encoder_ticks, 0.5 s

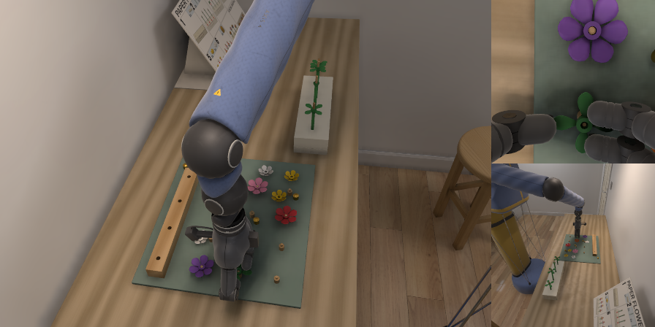R joints 81 0 -116 85 -64 -7 -107, 661 178 27, -1 0 -100, 21 -98 0, 24, tips 0 -26 158, 15 21 160, -15 21 159. Torso joints 899. Base. Camera 427 575 817, 31 -63 -71, -92 -38 -6
2968,2048,732,3011,1323,1972,831,24,0,-26,158,15,21,160,-15,21,159,899,0,0,2048

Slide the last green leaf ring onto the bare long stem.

2979,2052,739,3024,1314,1977,839,20,0,-24,157,15,19,159,-15,19,159,899,0,0,2048
